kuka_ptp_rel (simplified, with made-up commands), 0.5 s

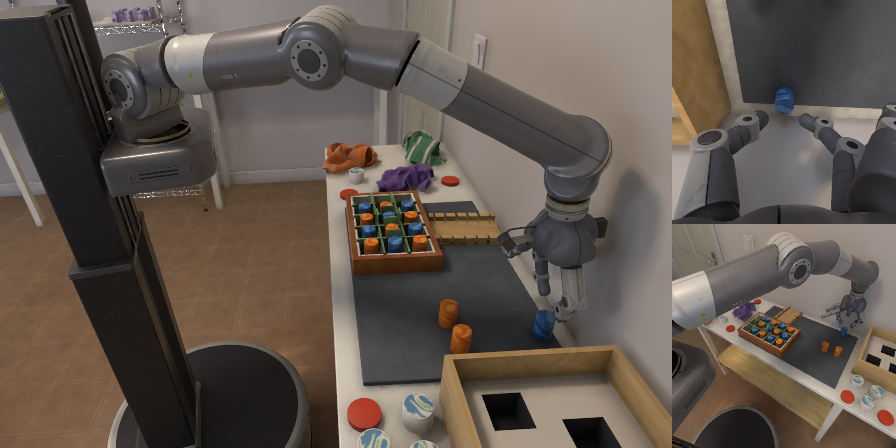R joints 40 73 9 42 -27 70 -130, 696 -456 923, 10 -3 -99, 23 97 0, 41, tips 0 -33 176, 30 125 157, 0 31 178, -30 125 157. Torso joints 865. Camera 198 -930 1453, 20 82 -53, 97 -26 -4

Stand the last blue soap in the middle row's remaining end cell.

PTP_REL {A1 0.03, A2 2.91, A3 0.10, A4 -0.69, A5 0.47, A6 -2.68, A7 0.87}
GRIP(39.6)
SET_thumb({thumb_x 0.0, thumb_y 2.8, thumb_z 0.0})
SET_middle({middle_x 0.0, middle_y -2.6, middle_z 0.0})
